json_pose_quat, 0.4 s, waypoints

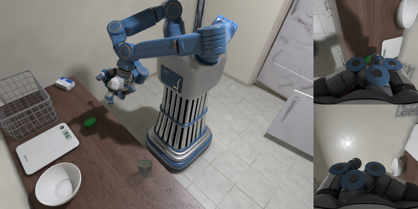R 616 2 224, 95 -1 30, 30 0 -95, 0, tips 0 -20 118, 15 -12 51, -15 -7 56. L 605 78 158, 51 7 -86, 86 0 51, 0, tips 0 20 119, 15 11 51, -15 6 45. Camera 873 632 736, -48 -52 -71, -74 67 1
{"right": {"position": [0.616, 0.002, 0.224], "rotation": [0.568, -0.417, 0.420, -0.573], "gripper": 0.000, "thumb": [0.000, -0.020, 0.118], "index": [0.015, -0.012, 0.051], "middle": [-0.015, -0.007, 0.056]}, "left": {"position": [0.605, 0.078, 0.158], "rotation": [0.163, 0.675, 0.687, 0.213], "gripper": 0.000, "thumb": [0.000, 0.020, 0.119], "index": [0.015, 0.011, 0.051], "middle": [-0.015, 0.006, 0.045]}}

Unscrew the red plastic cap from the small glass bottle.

{"right": {"position": [0.612, 0.003, 0.229], "rotation": [0.593, -0.388, 0.389, -0.589], "gripper": 0.007, "index": [0.014, 0.006, 0.032], "middle": [-0.016, 0.024, 0.028]}, "left": {"position": [0.598, 0.077, 0.152], "rotation": [0.095, 0.693, 0.700, 0.145], "gripper": 0.006, "index": [0.014, -0.004, 0.034], "middle": [-0.016, -0.024, 0.029]}}
